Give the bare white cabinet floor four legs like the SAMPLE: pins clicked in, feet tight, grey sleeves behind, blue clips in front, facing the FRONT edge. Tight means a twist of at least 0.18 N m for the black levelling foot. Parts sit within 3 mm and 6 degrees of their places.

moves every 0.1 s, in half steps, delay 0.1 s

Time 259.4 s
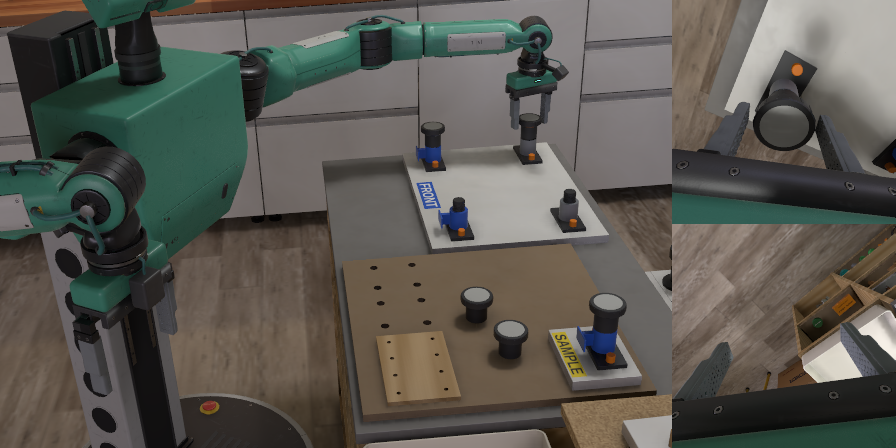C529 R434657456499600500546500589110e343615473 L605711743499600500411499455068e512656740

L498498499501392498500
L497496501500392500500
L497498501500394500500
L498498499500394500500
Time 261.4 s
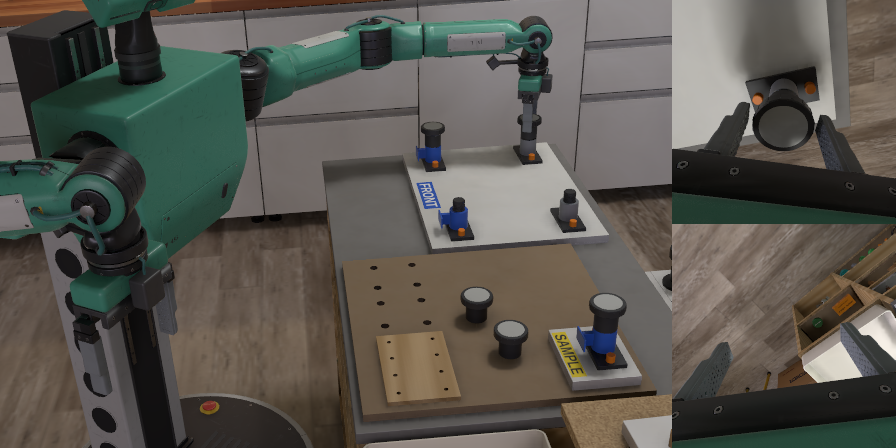C529 R434657456499600500546500589110e343615473 L605711743500600500527500596068e511656740

hold
hold
L498498499500500500476
hold
hold
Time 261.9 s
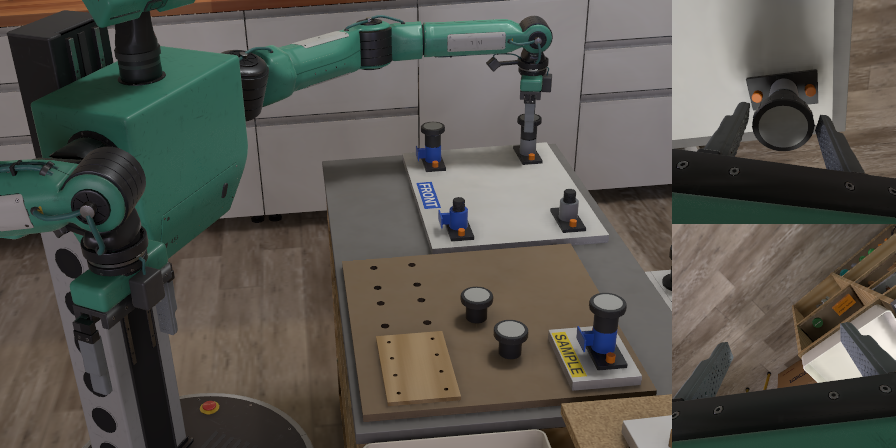C529 R434657456499600500546500589110e343615473 L605711743500600500523500597060e512656740

hold
L497496498500524500500
L497498498500566500500
L497498501500594500500
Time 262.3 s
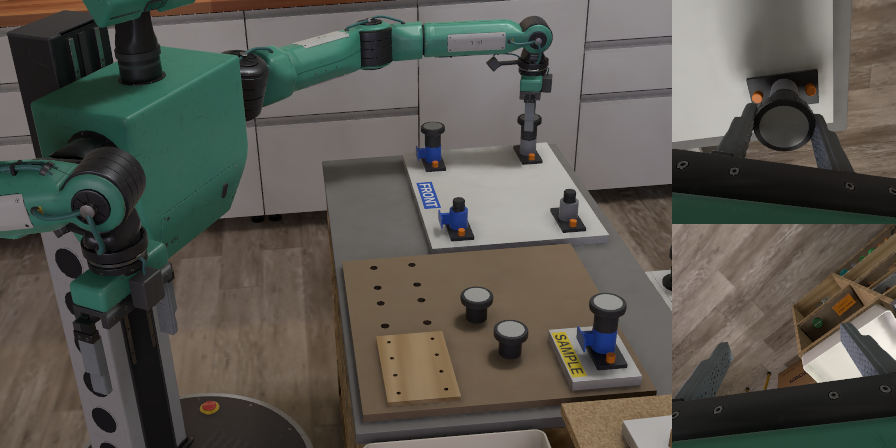C529 R434657456499600500546500589110e343615473 L605711743500600500530500595054e512656740

L497498501500602500500
L497498501500602500500
L498498499500604500500
L498498499500604500500e504496497
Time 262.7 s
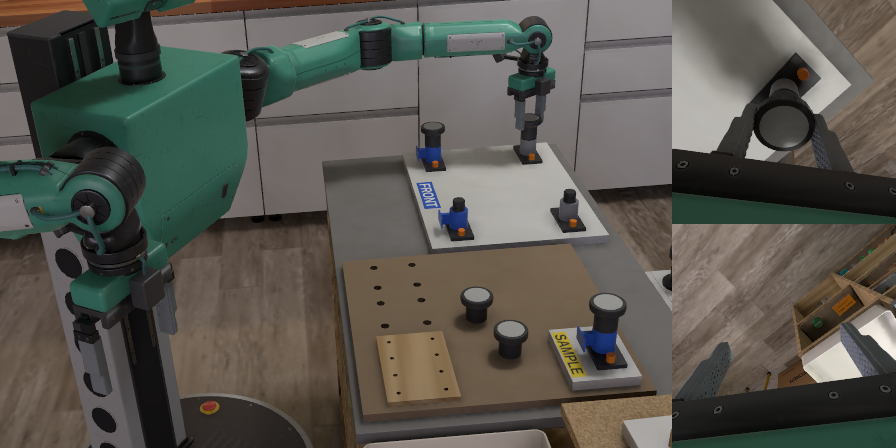C529 R434657456499600500546500589110e343615473 L605711743500600500586500551054e511657740

L498498499500604500500
L497498501500604500500
L497498501500604500500
L497498501500604500500
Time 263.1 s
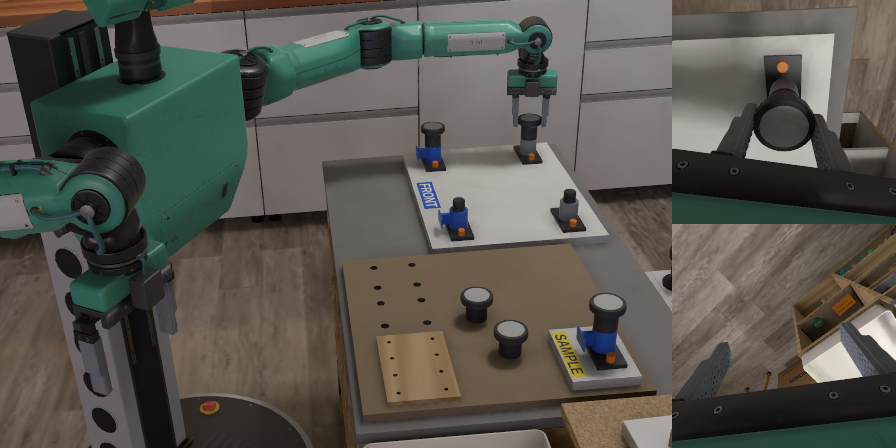C529 R434657456499600500546500589110e343614473 L605711743500600500597500475054e511656740

L497498501500604500500
L497498501500602500500
L498498499502604501500
L498498499502604501500
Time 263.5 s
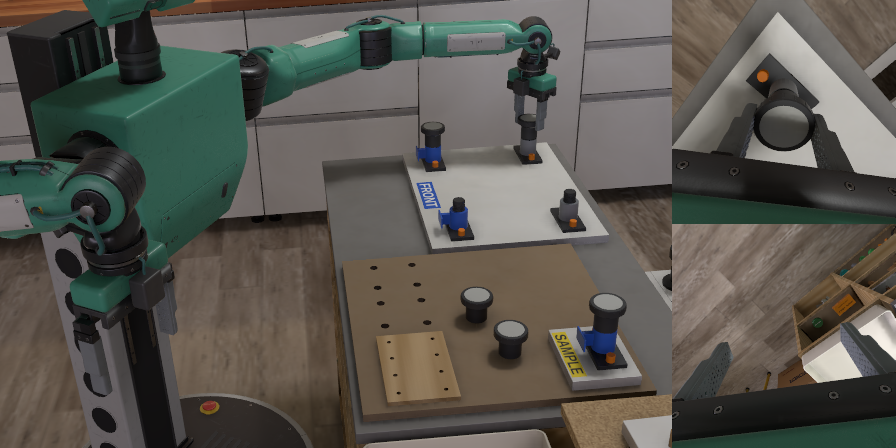C529 R434657456499600500546500589110e343614473 L605711743500600500551500414054e511656740

L498498499500604500500
L497498501500604500500
L498498499500604500500e501494498
L498498499500604500500
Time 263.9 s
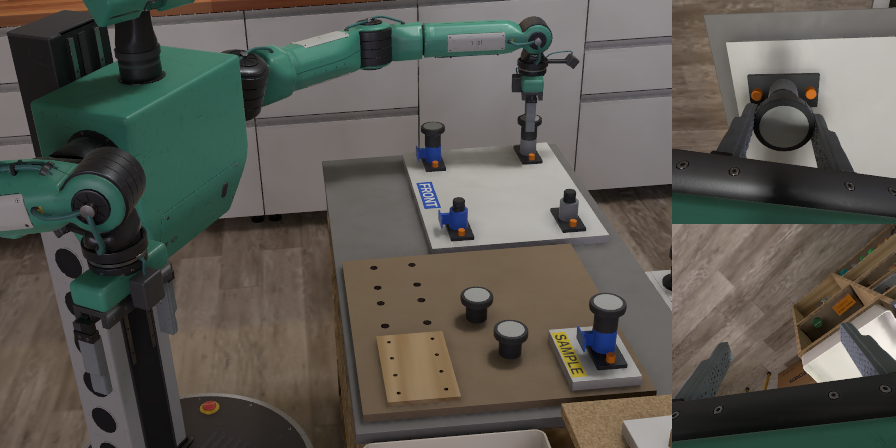C529 R434657456499600500546500589110e343614472 L605712743500600500476499403054e511657740

L498498499500604500500
L498498499501604498500
L498498499501604498500
L498498499500602500500
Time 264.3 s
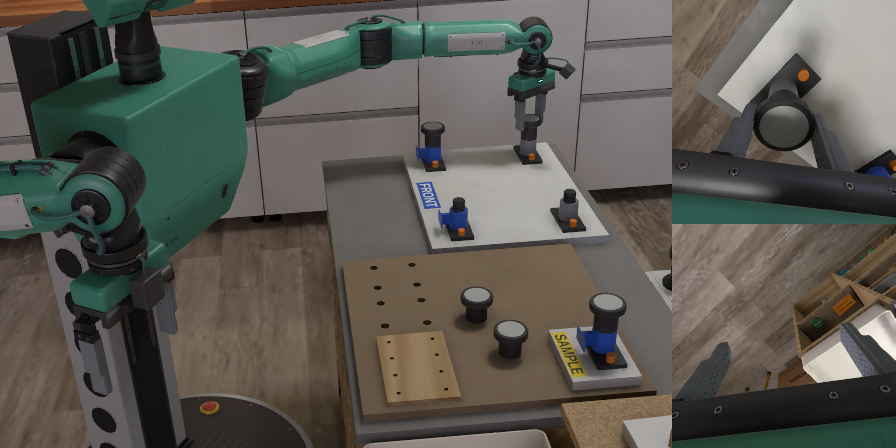C529 R434657456499600500546500589110e343615473 L605712743500600500414500448054e511656741

L498498499502602501500
L498498499500604500500
L498498499500604500500
L498498499500604500500
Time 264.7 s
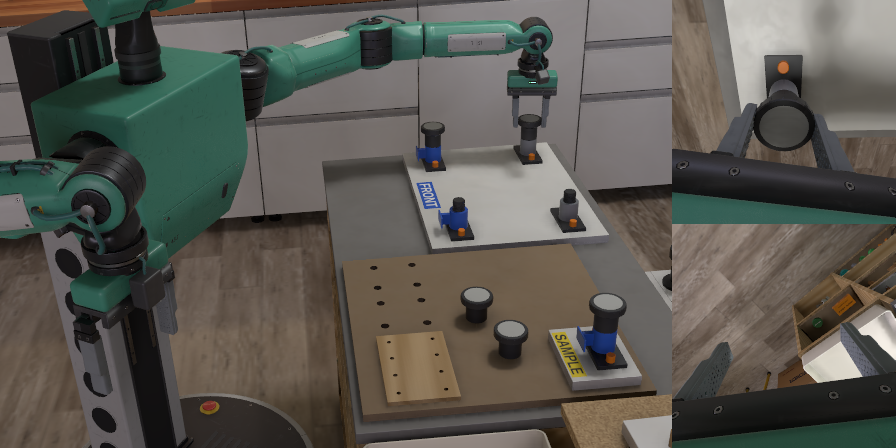C529 R434657456499600500546500589110e343615473 L605712743499600500403500523054e512656740

L497498498500604500500
L497498498500604500500
L497498498500604500500
L497498498500580500500
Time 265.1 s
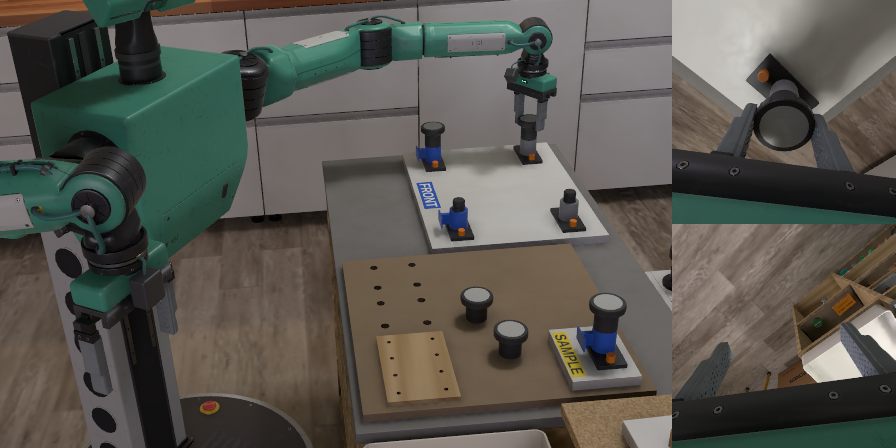C529 R434657456499600500546500589110e343615473 L605712743500600500447500585054e511656740

L498498499500540500500
hold
hold
L497498498500492500514
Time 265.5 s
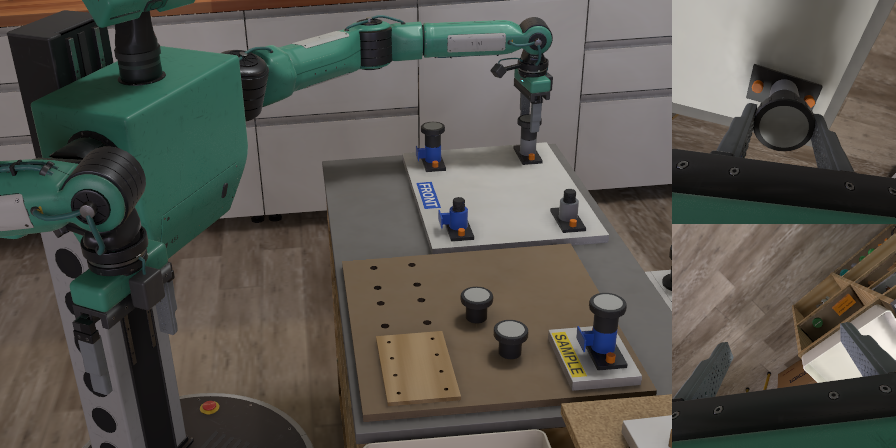C529 R434657456499600500546500589110e343615473 L605712743500600500482500598054e512656740

L497498498500482500500
L497498501500472500500
L497496501500460500500e501496498
L497498501500436500500
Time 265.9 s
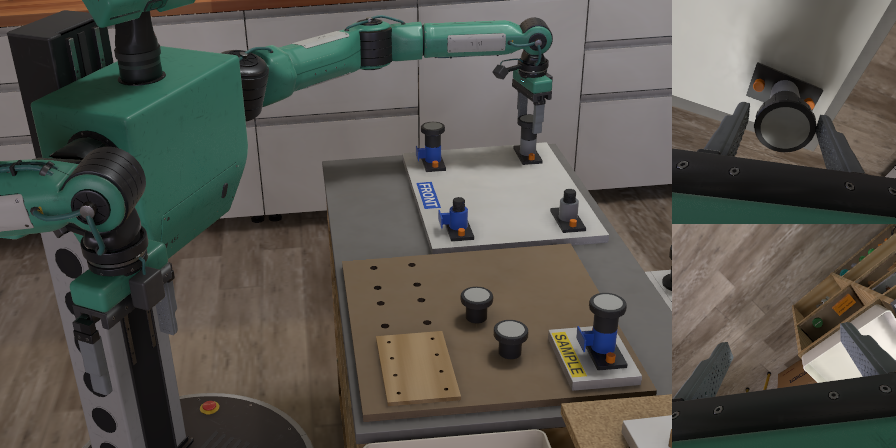C529 R434657456499600500546500589110e343615473 L605712743500600500470500595068e512656740

L497496501501414498500
L498498499501404498500
L498498499498400499500
L497498501498400499500
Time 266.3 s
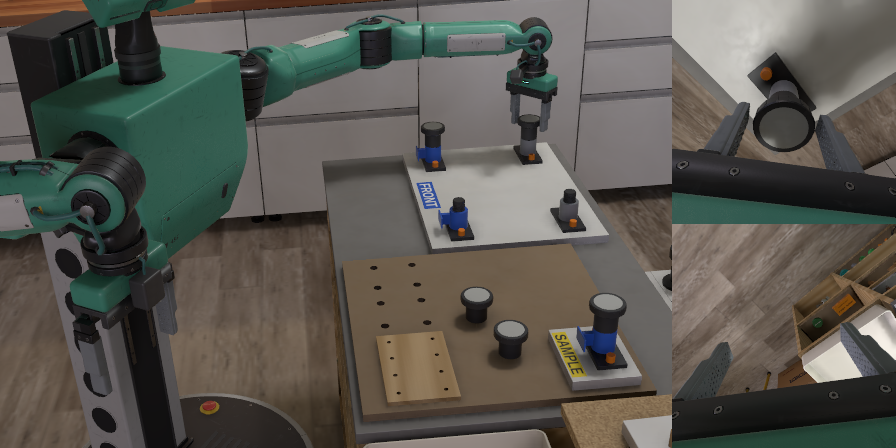C529 R434657456499600500546500589110e343615473 L605712743500600501422499563068e511656741

L497496501500402500500
L498496499500402500500
L498498499501402498500
L497498501501400498500e502494501
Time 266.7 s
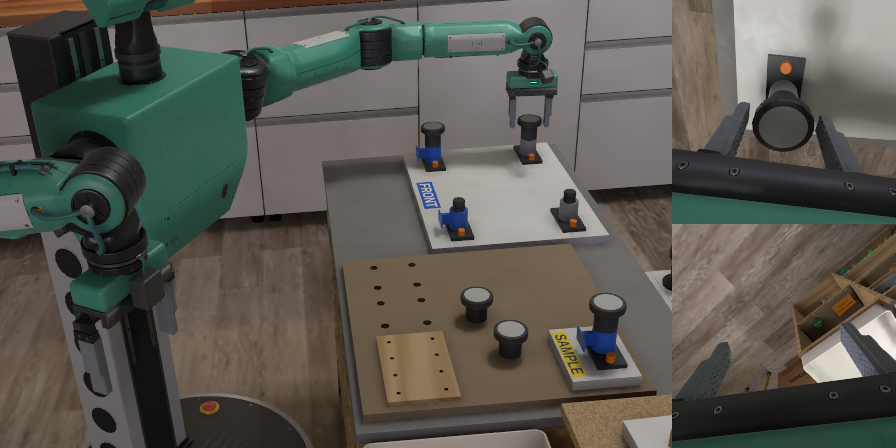C529 R434657456499600500546500589110e343615473 L605712743499600500400499493068e512656740

L497498501500408500500
L500496500500442500500
L498498499
hold
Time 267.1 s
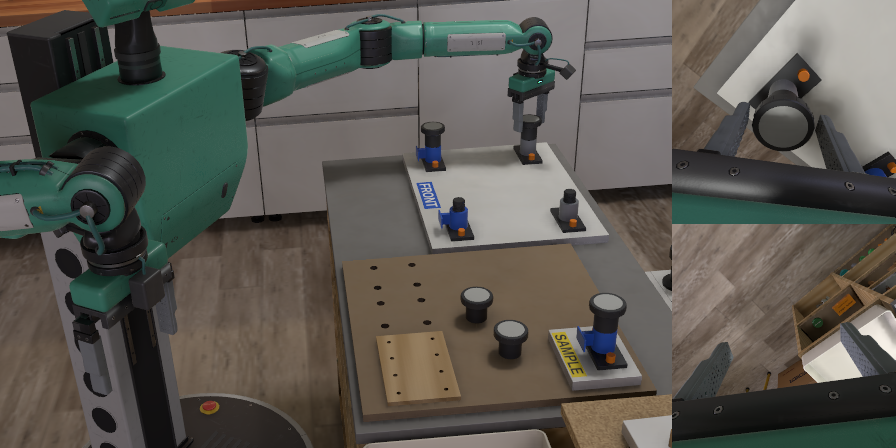C529 R434657456499600500546500589110e343615473 L605712743499600500423500436068e512656740

hold
L498498499500500500476
hold
hold
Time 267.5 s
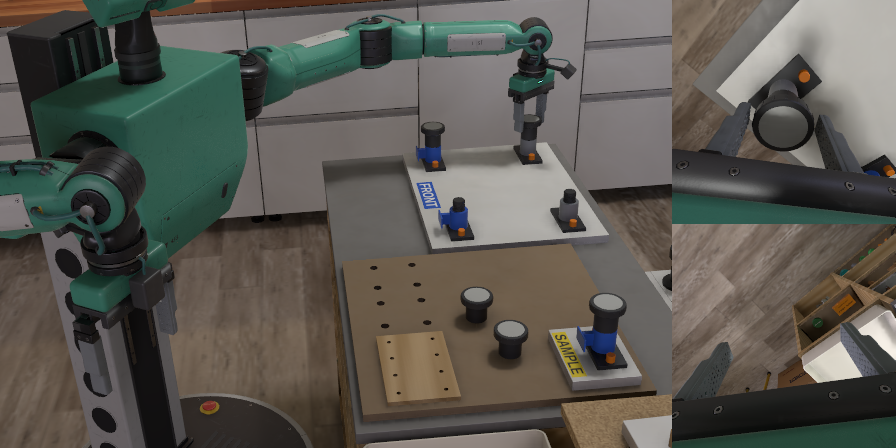C529 R434657456499600500546500589110e343615473 L605712743499600500424500435056e512656740

hold
L497498501499506497500
L497498501498532499500
L497498501500558500500
